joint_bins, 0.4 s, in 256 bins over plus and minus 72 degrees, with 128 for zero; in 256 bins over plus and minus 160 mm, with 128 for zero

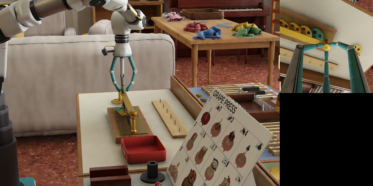R joints 121 30 -128 97 -70 65 162, 542 -91 115, 0 0 -100, 29 96 0, 24, tips 0 -19 200, 16 9 200, -16 9 200. Torso joints 257. Camera 84 -1965 616, 26 93 -26, 96 -28 -2

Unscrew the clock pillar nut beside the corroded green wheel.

122 131 137 128 122 134 51 11 128 135 127 118 121 125 134 125 125 128
